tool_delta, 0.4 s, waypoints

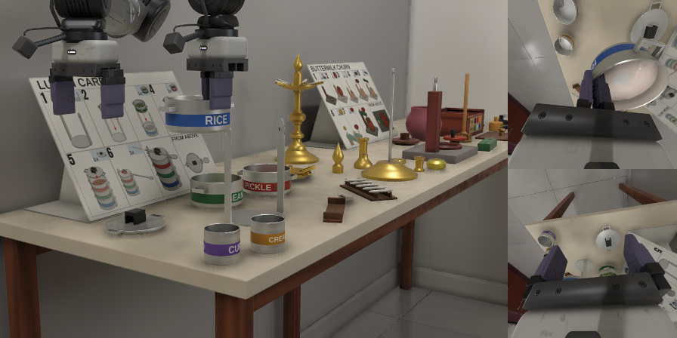R -258 98 1035, 0 100 0, -85 0 53, 94. L -60 92 1092, 0 100 -1, -68 0 73, 6. Base. Camera 331, 0 18 98, 100 0 0

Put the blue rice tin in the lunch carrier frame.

R500500500501500500500 L409512478499499501499 B500500500
